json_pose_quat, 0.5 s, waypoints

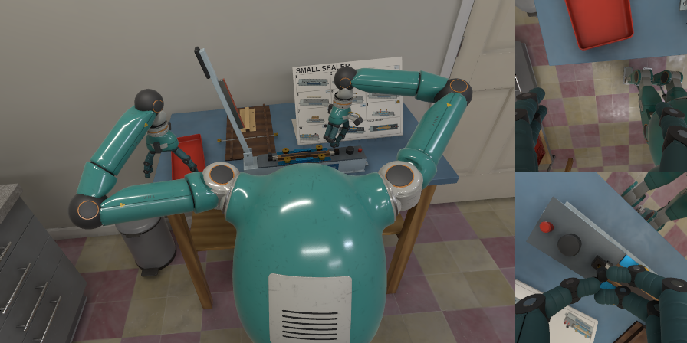R 405 -109 107, -6 6 -100, -75 66 8, 0, tips 0 -10 130, 12 14 133, -12 0 127. L 183 404 173, 0 0 -100, 0 -100 0, 126, tips 0 75 145, 12 -74 147, -12 -74 147. Base. Camera -554 28 826, 74 11 -66, 8 -99 -8
{"right": {"position": [0.405, -0.109, 0.107], "rotation": [0.016, 0.412, -0.910, -0.039], "gripper": 0.000, "thumb": [0.000, -0.010, 0.130], "index": [0.012, 0.014, 0.133], "middle": [-0.012, 0.000, 0.127]}, "left": {"position": [0.183, 0.404, 0.173], "rotation": [0.000, 1.000, 0.000, 0.000], "gripper": 0.126, "thumb": [0.000, 0.075, 0.145], "index": [0.012, -0.074, 0.147], "middle": [-0.012, -0.074, 0.147]}, "base": [0.000, 0.000, 0.000]}

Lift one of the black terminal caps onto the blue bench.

{"right": {"position": [0.404, -0.117, 0.107], "rotation": [0.015, 0.434, -0.900, -0.038], "thumb": [0.000, 0.000, 0.124], "index": [0.012, 0.000, 0.125], "middle": [-0.012, -0.002, 0.126]}, "left": {"position": [0.183, 0.404, 0.174]}}
